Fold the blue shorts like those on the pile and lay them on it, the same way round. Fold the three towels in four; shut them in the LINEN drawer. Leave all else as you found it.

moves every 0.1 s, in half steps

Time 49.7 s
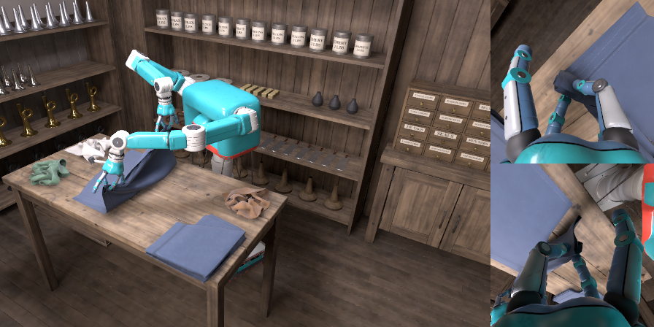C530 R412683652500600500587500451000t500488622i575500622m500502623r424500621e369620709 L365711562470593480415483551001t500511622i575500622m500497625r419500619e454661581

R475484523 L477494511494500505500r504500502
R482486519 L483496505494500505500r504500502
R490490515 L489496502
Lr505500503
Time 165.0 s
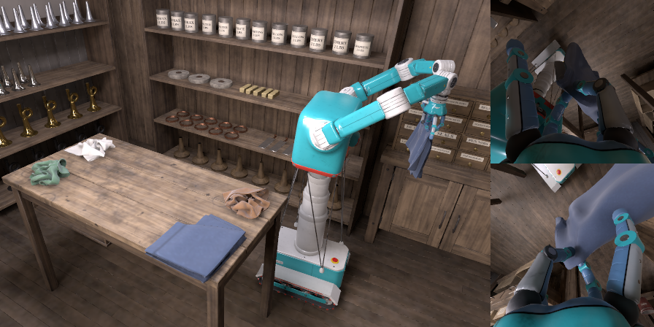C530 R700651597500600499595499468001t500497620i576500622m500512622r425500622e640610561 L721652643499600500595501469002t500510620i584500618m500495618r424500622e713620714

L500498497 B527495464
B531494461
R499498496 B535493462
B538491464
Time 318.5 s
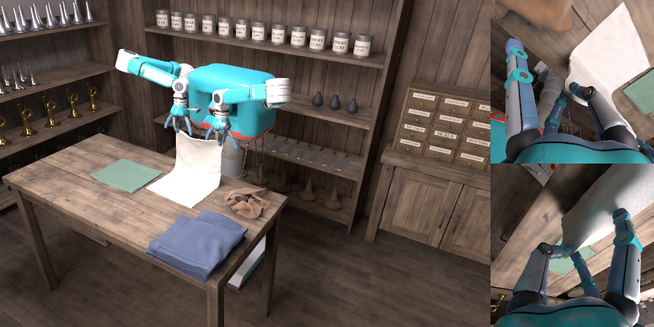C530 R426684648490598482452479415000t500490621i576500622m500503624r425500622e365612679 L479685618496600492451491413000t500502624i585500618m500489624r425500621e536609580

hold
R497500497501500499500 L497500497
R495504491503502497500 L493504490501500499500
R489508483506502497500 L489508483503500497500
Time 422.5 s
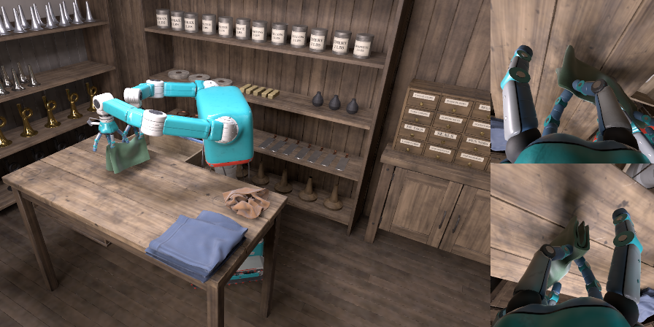C530 R376696652500600501563501423004t500493622i576500622m500511621r424500622e384659722 L352695625500600500443501582004t500510622i575500622m500493621r424500622e414649587

R530488529500522500500e488492531 L507494548500522500500e491496525
R527488529500522500500e489486532 L506492547500520500500e491496525
R530488529500524500500e492478532 L507492548500522500500e491498525
R533490529500526500500e493480531 L508492547500522500500e489500527
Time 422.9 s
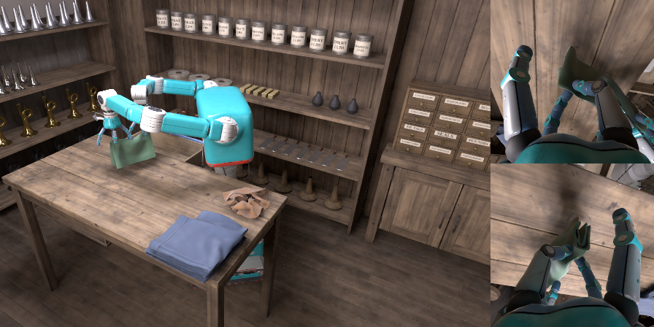C530 R383694659500600500549501413004t500493622i576500622m500511621r424500622e382655729 L353694636500600499457501590004t500510622i575500622m500493621r424500622e412648593

R530492529500526500500 L507494548500522500500
R529496528501526499500 L507498548501522499500
R530496526501526499500 L507498548503522500500
R529496525500526500500 L508496547501522501500
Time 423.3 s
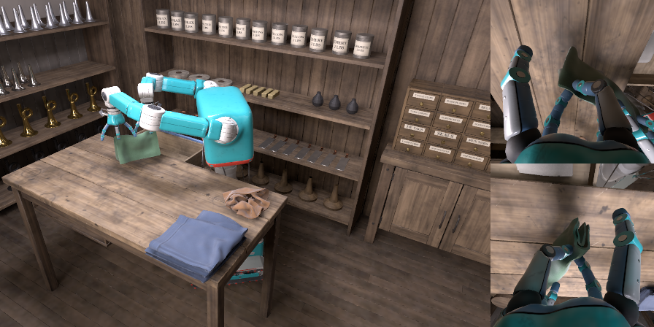C530 R389694665500600501532501405004t500493622i576500622m500511621r424500622e381654734 L354694646501600500472500596004t500510622i575500622m500493621r424500622e409648599

R525496523500524500500 L507496543500520500500
R522498520500522500500 L507496537500518500500
R517498515500516500500 L506498527500514500500
R514496509500512500500 L505498520500510500500
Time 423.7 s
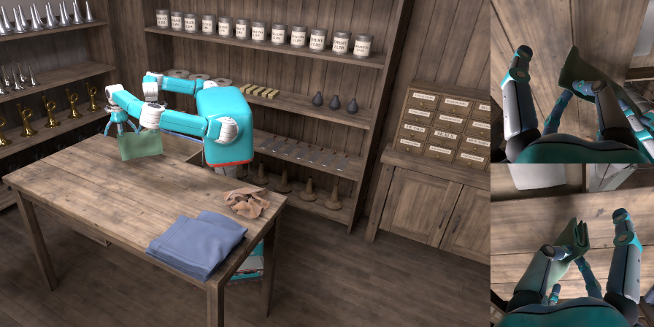C530 R393694668500600501518501402004t500493622i576500622m500510621r424500622e380653738 L355694653501600500483500599004t500510622i575500622m500493621r424500622e408648604

R508496506
L503496503
hold
hold
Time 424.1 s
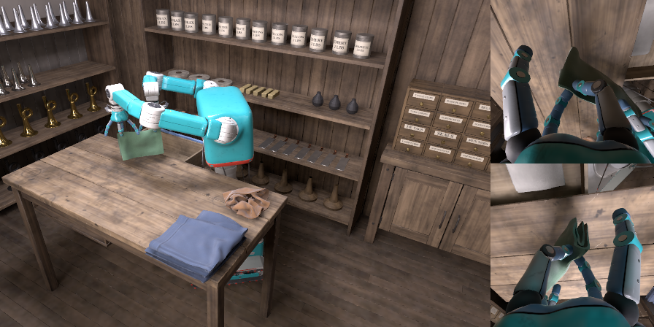C530 R393694669500600501516501401004t500493622i576500622m500510621r424500622e380653739 L355694654501600500484500599004t500510622i575500622m500493621r424500622e408648605

hold
hold
hold
hold
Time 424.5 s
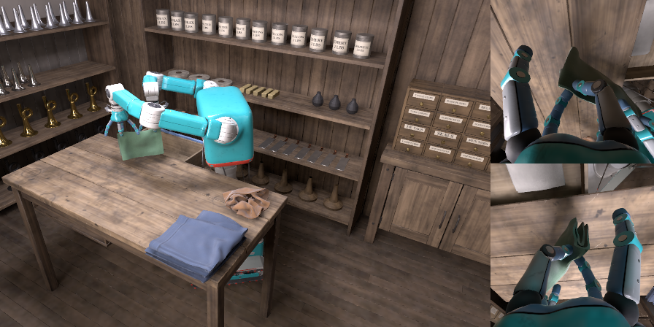C530 R393694669500600501516501401004t500493622i576500622m500510621r424500622e380653739 L355694654501600500484500599004t500510622i575500622m500493621r424500622e408648604

hold
hold
hold
hold
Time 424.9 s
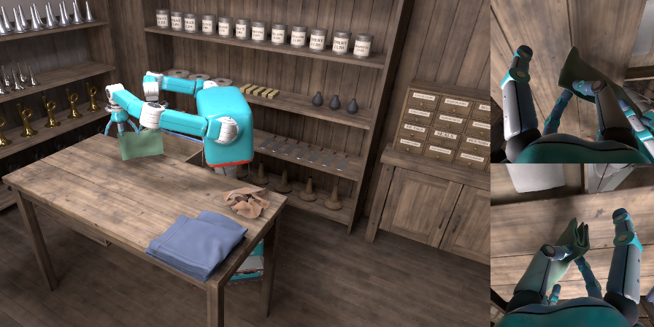C530 R393694669500600501516501401004t500493622i576500622m500510621r424500622e380653739 L355694654501600500484500599004t500510622i575500622m500493621r424500622e408648604

hold
B500500495
B499500486
B499500474
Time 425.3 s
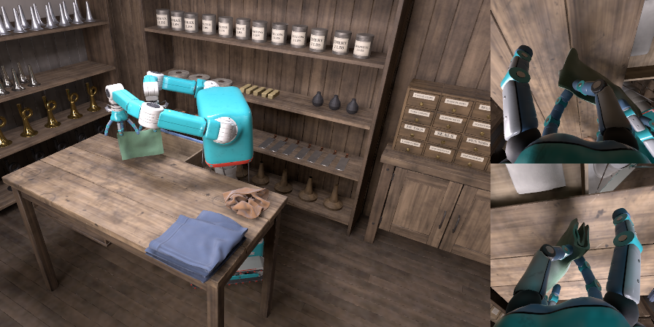C530 R393694671500600501514501401004t500493622i576500622m500510621r424500622e381653740 L355694656501600500487500599004t500510622i575500622m500493621r424500622e407648605

L504496504 B499499464
B499498456
L499498501 B498497448
R500498503 L499498501 B498495441
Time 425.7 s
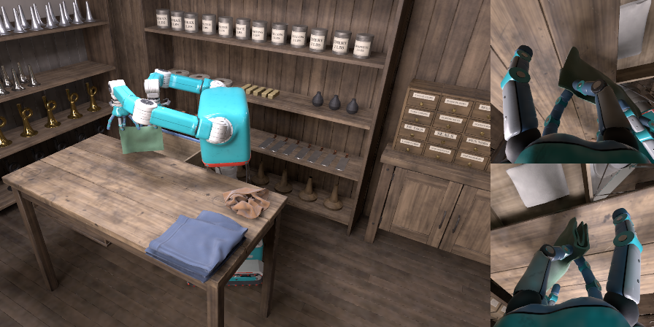C530 R392694681500600501500501400004t500493622i576500622m500510621r424500622e388653750 L352694673501600500500500600004t500510622i575500622m500493621r424500622e398648614

R501498501500502500500 B498493434
B497490430
R500498500 L500498500 B497488426
L501498501 B496485423
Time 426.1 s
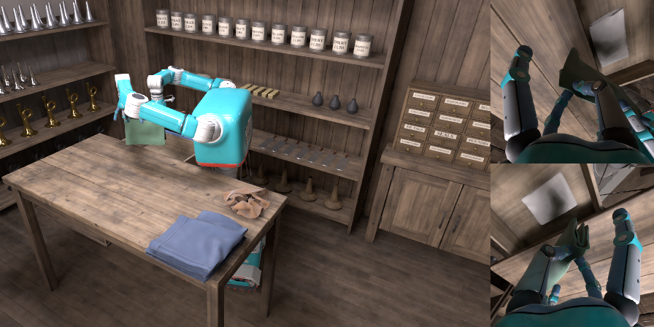C530 R393694699500600501478501402004t500493622i576500622m500510621r424500622e403653766 L352694699501600500522500598003t500510622i575500622m500493621r424500622e384648631

L500498503500502500500 B496482423
B495479422
L501498501m500529475 B495476427
R500498500 B494473428
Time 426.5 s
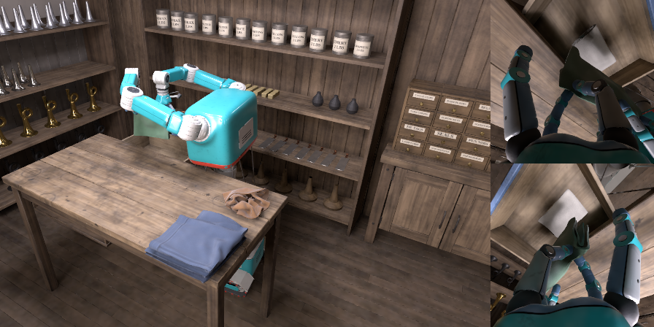C530 R397694716501600501456501410003t500493622i576500622m500510621r424500622e423653780 L357694726500600500545500589003t500510622i575500622m500493621r424500622e373648653

B495470431
B495467436
B495464444
B495461451
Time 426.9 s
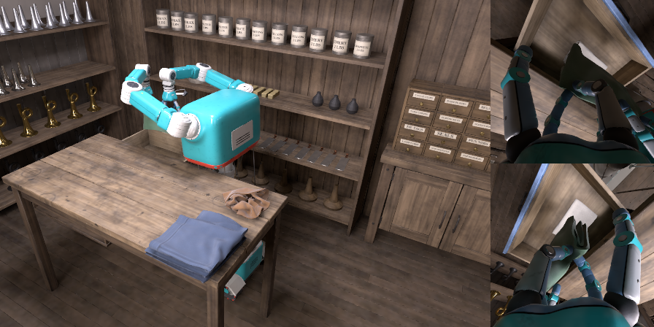C530 R402694730501600500441501420003t500493622i576500622m500510621r424500622e441653787 L365694746500600499560500580003t500510622i575500622m500493621r424500622e367648672

B495459452
B496457455
B498456457
B501455468
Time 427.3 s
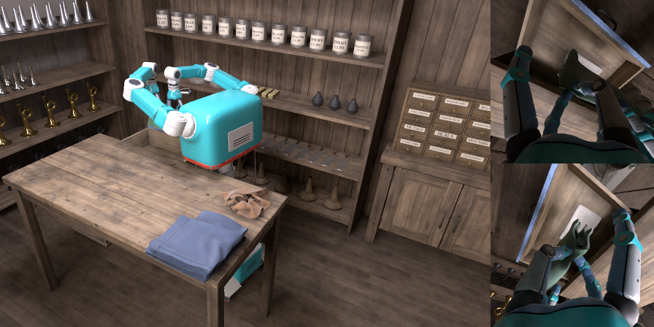C530 R408694735501600501432501426003t500493622i576500622m500510621r424500622e453653789 L373694756500600500568500573003t500510622i575500622m500494620r424500622e367648683

L500498500 B502453485
hold
hold
L504496499
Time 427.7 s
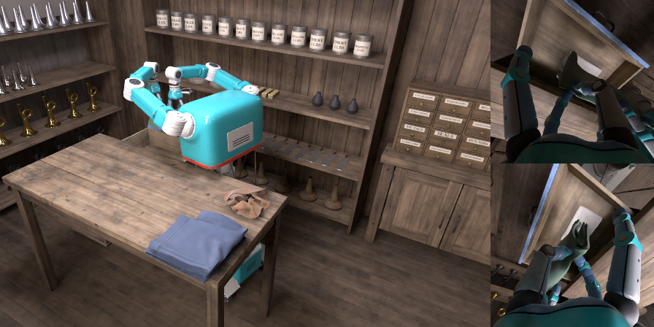C530 R409694736501600500432501427003t500493622i576500622m500510621r424500622e455653789 L374694757500600500569500573003t500510622i575500622m500494620r424500622e367648685

hold
hold
R502496496
hold
